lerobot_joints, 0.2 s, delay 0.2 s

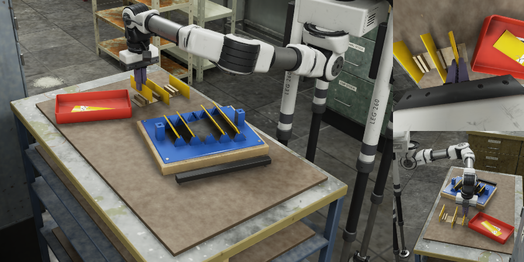R joints 7 107 89 89 72 91 9, 567 -437 69, -2 1 -100, 96 -27 -2, 3. Torso joints 592. Base. Camera 1550 567 750, -67 -53 -52, -63 78 2
{"j1.pos": 7.0, "j2.pos": 106.8, "j3.pos": 89.3, "j4.pos": 89.2, "j5.pos": 72.3, "j6.pos": 91.2, "j7.pos": 9.1, "grip.pos": 3, "t1.pos": 591.9, "forward.pos": 0.0, "left.pos": 0.0, "turn_left.pos": 0.0}

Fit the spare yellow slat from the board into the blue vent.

{"j1.pos": 3.4, "j2.pos": 108.4, "j3.pos": 83.5, "j4.pos": 83.6, "j5.pos": 62.9, "j6.pos": 101.1, "j7.pos": 18.2, "grip.pos": 0, "t1.pos": 591.9, "forward.pos": -0.1, "left.pos": 0.2, "turn_left.pos": 0.0}
